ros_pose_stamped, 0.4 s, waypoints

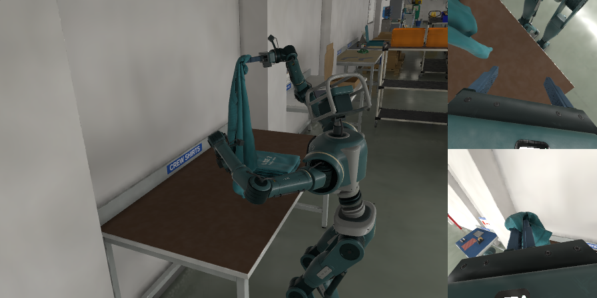R 464 -19 1560, 82 57 -9, 57 -82 -8, 4. L 408 264 1109, -20 -38 -90, -59 78 -20, 96. Base. Camera -243 1630 1829, 43 -83 -37, -90 -44 -5
right_pose: {position: {x: 0.4636, y: -0.0191, z: 1.5603}, orientation: {x: -0.712, y: -0.192, z: -0.635, w: 0.231}}
right_gripper: {position: 0.0045}
left_pose: {position: {x: 0.4080, y: 0.2643, z: 1.1085}, orientation: {x: 0.291, y: -0.931, z: 0.154, w: 0.156}}
left_gripper: {position: 0.0960}
base: {forward: 0.0000, left: 0.0000, turn_left: 0.000}

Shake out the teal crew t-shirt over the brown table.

right_pose: {position: {x: 0.4635, y: -0.0191, z: 1.5610}, orientation: {x: -0.711, y: -0.192, z: -0.636, w: 0.231}}
right_gripper: {position: 0.0058}
left_pose: {position: {x: 0.4312, y: 0.2487, z: 1.1248}, orientation: {x: 0.349, y: -0.872, z: 0.242, w: 0.242}}
left_gripper: {position: 0.0900}
